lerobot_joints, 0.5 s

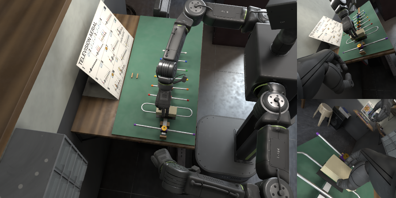R joints 97 5 -104 86 108 -41 -16, 448 166 102, 0 -1 -100, 0 100 -1, 34, tips 13 16 104, 20 63 105, 5 63 105, -9 36 47, -18 35 43. L joints 90 91 -80 96 121 -78 -55, 423 433 189, 0 0 -100, -51 86 0, 3, tips 15 -28 91, 15 -51 92, 5 -37 62, -9 -34 56, -18 -33 50. Torso joints 721. Base. Camera 420 700 1122, 10 -49 -87, -99 -16 -2
{"right_j1.pos": 97.2, "right_j2.pos": 4.5, "right_j3.pos": -104.4, "right_j4.pos": 85.8, "right_j5.pos": 107.6, "right_j6.pos": -40.8, "right_j7.pos": -15.6, "right_grip.pos": 42, "right_thumb_x.pos": 13.0, "right_thumb_y.pos": 15.8, "right_thumb_z.pos": 104.4, "right_index_x.pos": 19.6, "right_index_y.pos": 62.5, "right_index_z.pos": 105.3, "right_middle_x.pos": 5.2, "right_middle_y.pos": 62.7, "right_middle_z.pos": 105.3, "right_ring_x.pos": -8.6, "right_ring_y.pos": 35.7, "right_ring_z.pos": 47.0, "right_little_x.pos": -18.5, "right_little_y.pos": 34.9, "right_little_z.pos": 42.5, "left_j1.pos": 89.7, "left_j2.pos": 90.9, "left_j3.pos": -79.5, "left_j4.pos": 95.9, "left_j5.pos": 121.1, "left_j6.pos": -78.2, "left_j7.pos": -55.0, "left_grip.pos": 4, "left_thumb_x.pos": 14.6, "left_thumb_y.pos": -28.1, "left_thumb_z.pos": 90.6, "left_index_x.pos": 15.0, "left_index_y.pos": -51.4, "left_index_z.pos": 92.3, "left_middle_x.pos": 4.8, "left_middle_y.pos": -36.6, "left_middle_z.pos": 62.3, "left_ring_x.pos": -8.7, "left_ring_y.pos": -33.6, "left_ring_z.pos": 55.6, "left_little_x.pos": -18.1, "left_little_y.pos": -32.8, "left_little_z.pos": 49.8, "t1.pos": 720.9, "forward.pos": 0.0, "left.pos": 0.0, "turn_left.pos": 0.0}

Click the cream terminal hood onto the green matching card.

{"right_j1.pos": 95.4, "right_j2.pos": 4.7, "right_j3.pos": -105.0, "right_j4.pos": 85.6, "right_j5.pos": 106.6, "right_j6.pos": -39.7, "right_j7.pos": -16.2, "right_grip.pos": 24, "right_thumb_x.pos": 15.6, "right_thumb_y.pos": 46.3, "right_thumb_z.pos": 94.4, "right_index_x.pos": 18.5, "right_index_y.pos": 46.1, "right_index_z.pos": 101.3, "right_middle_x.pos": 5.1, "right_middle_y.pos": 48.8, "right_middle_z.pos": 100.8, "right_ring_x.pos": -8.7, "right_ring_y.pos": 35.8, "right_ring_z.pos": 46.8, "right_little_x.pos": -18.2, "right_little_y.pos": 34.9, "right_little_z.pos": 42.4, "left_j1.pos": 89.7, "left_j2.pos": 90.9, "left_j3.pos": -79.6, "left_j4.pos": 95.9, "left_j5.pos": 121.1, "left_j6.pos": -78.2, "left_j7.pos": -55.0, "left_grip.pos": 4, "left_thumb_x.pos": 14.6, "left_thumb_y.pos": -28.6, "left_thumb_z.pos": 90.6, "left_index_x.pos": 15.0, "left_index_y.pos": -51.1, "left_index_z.pos": 92.2, "left_middle_x.pos": 4.7, "left_middle_y.pos": -36.0, "left_middle_z.pos": 62.0, "left_ring_x.pos": -8.7, "left_ring_y.pos": -33.5, "left_ring_z.pos": 55.5, "left_little_x.pos": -17.9, "left_little_y.pos": -32.8, "left_little_z.pos": 49.9, "t1.pos": 720.9, "forward.pos": 0.0, "left.pos": 0.1, "turn_left.pos": 0.0}
